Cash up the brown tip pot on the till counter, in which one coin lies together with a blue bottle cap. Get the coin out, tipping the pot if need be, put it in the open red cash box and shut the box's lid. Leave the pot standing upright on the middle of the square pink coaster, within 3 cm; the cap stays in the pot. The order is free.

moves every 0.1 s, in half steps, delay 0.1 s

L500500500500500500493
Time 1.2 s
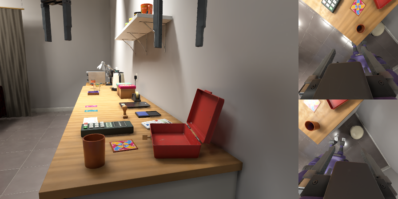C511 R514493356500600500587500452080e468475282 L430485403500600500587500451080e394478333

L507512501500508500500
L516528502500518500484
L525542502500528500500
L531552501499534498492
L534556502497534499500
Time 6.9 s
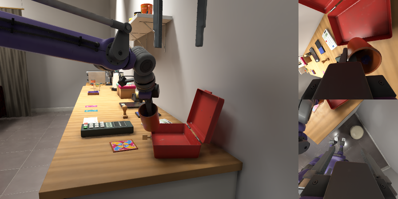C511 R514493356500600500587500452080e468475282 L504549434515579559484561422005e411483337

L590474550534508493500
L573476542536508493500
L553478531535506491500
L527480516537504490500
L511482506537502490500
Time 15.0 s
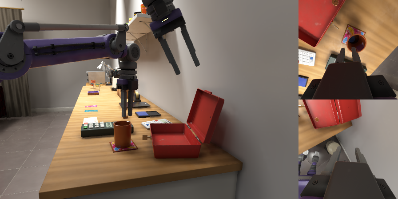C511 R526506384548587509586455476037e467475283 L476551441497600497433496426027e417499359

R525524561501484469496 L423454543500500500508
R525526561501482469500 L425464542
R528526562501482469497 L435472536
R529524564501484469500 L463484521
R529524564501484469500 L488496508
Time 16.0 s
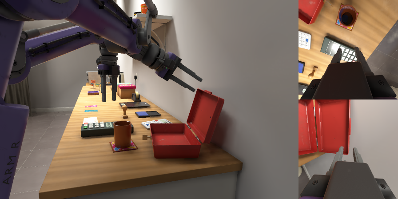C511 R541520419583546531550413497029e469479297 L457540451497600497433496426039e412502366

R531526565501482469500
R529522559503484472500
R523518551503488477500
R513512529501492487500
R504504509
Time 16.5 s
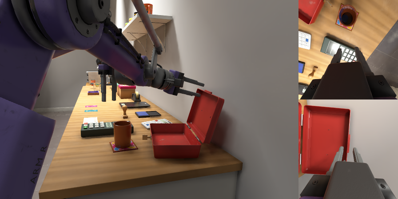C511 R548526435587524544527404501029e472485308 L457540451497600497433496426039e412502366

hold
R500500500500500500500
R502500499
R509502496502492499500
R520504491504484500496
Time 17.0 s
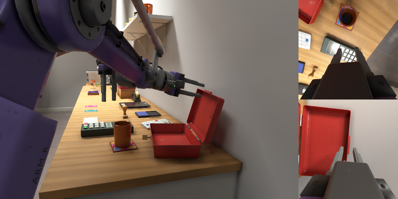C511 R549526435586524545526403501029e472486309 L457540452497600497433496426039e412502366

R531508497504486500500
R537510510503490501494
R534510518
R525508517
R513504510
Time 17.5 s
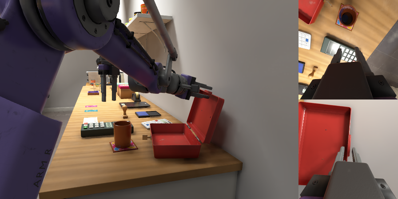C511 R557528436582523553526403501023e475485307 L457540452497600497433496426039e412502366

hold
hold
R500500500500500500483
hold
hold
hold
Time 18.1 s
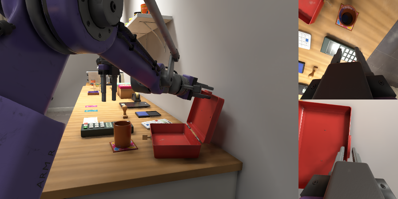C511 R558528437581523553526403501018e476486309 L457540451497600497433496426039e412502366

hold
hold
hold
hold
R487496499501500487500
R471490498500500476500
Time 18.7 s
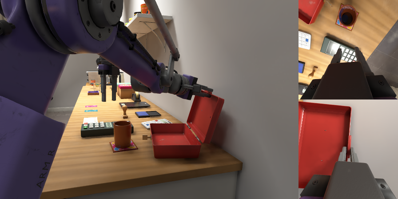C511 R558528437581523553527404501012e476486309 L457540451497600497433496426039e412502366

R458490499501500469500
R453492499501500467500
R452494500500500465500
R452498500500500465500
R452500500500500465500
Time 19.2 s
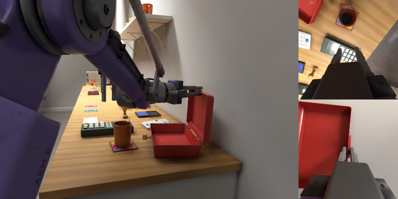C511 R547526437584500553501400500012e473487310 L457540451497600497433496426039e412502366

R452504500500500465500
R452506500500500465500
R452508500500500465500
R456510500501500469500
R463510501501500473512
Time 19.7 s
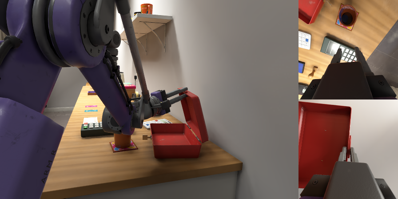C511 R534527436580474553470405498012e471491317 L457540451497600497433496426039e412502366

R478504501499500483500
hold
hold
R500502500501500502508
R495504504500500511500
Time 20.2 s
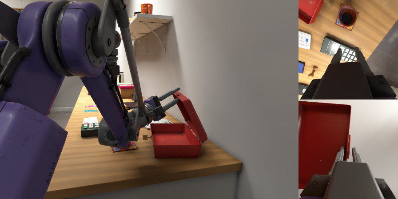C511 R529528436576464553458409499024e471494321 L457540451497600497433496426039e412502366

R488504508499500522510
R484504507499500531500
R480508509498500534505
R479514507498500536500
R478518505498500536503
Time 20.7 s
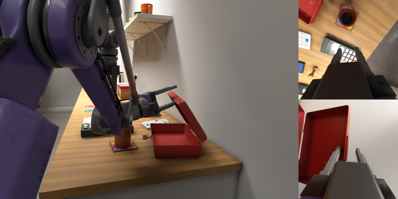C511 R526530437582481553478402499047e468490317 L457540451497600497433496426039e412502366

R479522503498500536500
R479528503498500536500
R480534500498500536500
R478540501498500536500
R476544500498500536500
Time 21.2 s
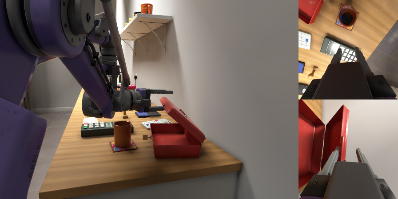C511 R520537438584510553512401501050e466487312 L457540451497600497433496426039e412502366

R475546498498500536500
R476548495498500536500
R475550494500500535500
R472550491500500529500
R468546488498500521500
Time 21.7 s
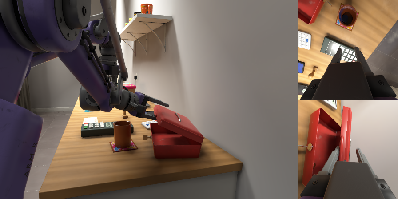C511 R513550438576537553543410501050e465485310 L457540451497600497433496426039e412502366

R469534483499500512500
R470520481499500507500
R469504479
R468490477
R466480473
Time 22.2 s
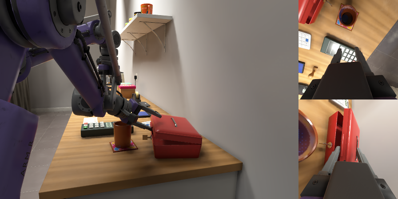C511 R505558433571546553553415502050e464484308 L457540451497600497433496426039e412502366

R466478473
R477486484
hold
hold
hold
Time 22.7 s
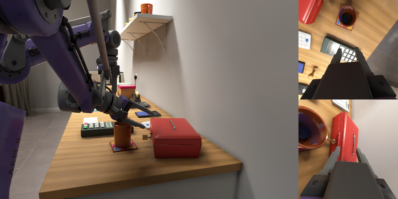C511 R498554428571546553553415502050e463482303 L457540451497600497433496426039e412502366

R507476482500500500509
R513448461500500500521
R518432448
R519426445502500499527
R517430449
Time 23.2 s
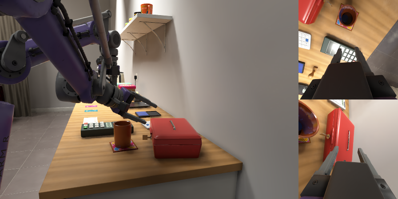C511 R501545421571546552553415502067e464478293 L457540451497600497433496426039e412502366

R515442456
R510466474
hold
hold
hold
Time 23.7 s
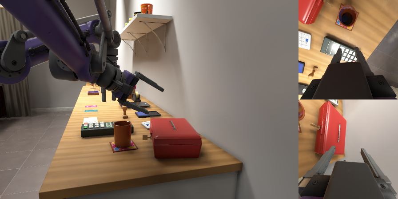C511 R504532412571546553553415502080e465475280 L457540451497600497433496426039e412502366

hold
hold
hold
hold
hold
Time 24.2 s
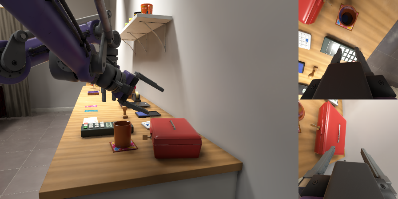C511 R504533412572546553553415502080e465475280 L457540451497600497433496426039e412502366

hold
hold
hold
hold
hold
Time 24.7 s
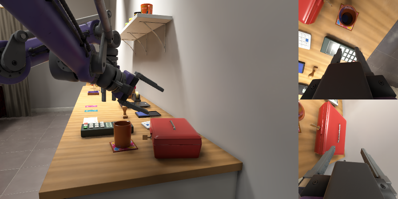C511 R504533412572546553553415502080e465475280 L457540451497600497433496426039e412502366

done
